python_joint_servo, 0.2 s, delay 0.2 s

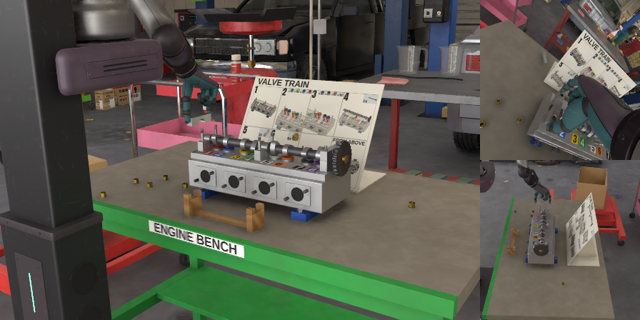R joints -49 60 -36 127 -15 -34 54, 453 84 200, 0 0 -100, 100 -2 0, 52, tips 15 1 124, 15 91 125, 7 45 63, -10 42 56, -22 42 51. Torso joints 917. Base. Camera -714 -904 499, 78 57 -27, 58 -81 -3
arm.servo_j([-0.861, 1.042, -0.632, 2.217, -0.268, -0.590, 0.940])
arm.gripper.move(0.052)
arm.move_thumb(0.015, 0.001, 0.124)
arm.move_index(0.015, 0.091, 0.125)
arm.move_middle(0.007, 0.045, 0.063)
arm.move_ring(-0.010, 0.042, 0.056)
arm.move_little(-0.022, 0.042, 0.051)
torso.move(0.917)
base.move(0.000, 0.000, 0.000)

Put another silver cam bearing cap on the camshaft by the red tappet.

arm.servo_j([-0.773, 1.035, -0.640, 2.213, -0.346, -0.628, 0.924])
arm.gripper.move(0.037)
arm.move_thumb(0.016, 0.012, 0.126)
arm.move_index(0.016, 0.080, 0.127)
arm.move_middle(0.007, 0.044, 0.063)
arm.move_ring(-0.010, 0.041, 0.057)
